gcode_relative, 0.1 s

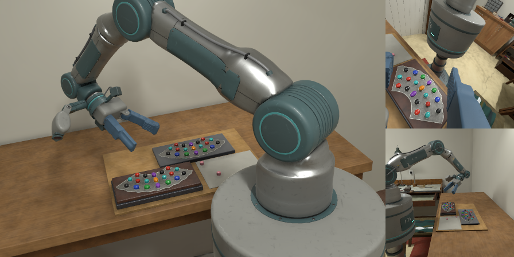R 305 368 174, -60 -63 -50, -76 64 11, 90. Base. Camera -724 154 755, 88 5 -47, 1 -100 -8

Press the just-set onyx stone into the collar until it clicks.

G91 G1 X-1.7 Y0.6 Z2.0
